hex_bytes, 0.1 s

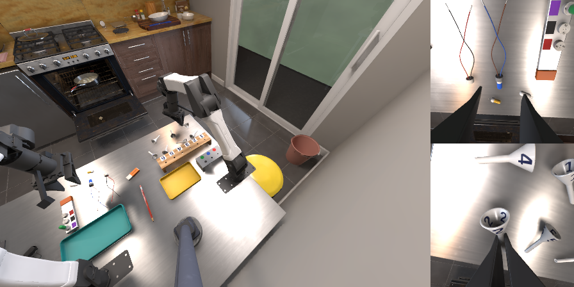R -190 593 581, -13 99 -7, -28 -11 -95, 7. L -533 516 190, -8 99 15, -89 0 -46, 50. Camera 637, 0 80 60, 100 0 0

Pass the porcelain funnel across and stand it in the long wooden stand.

80488E7A97847EB8BDF3E82F7527E580E764894555
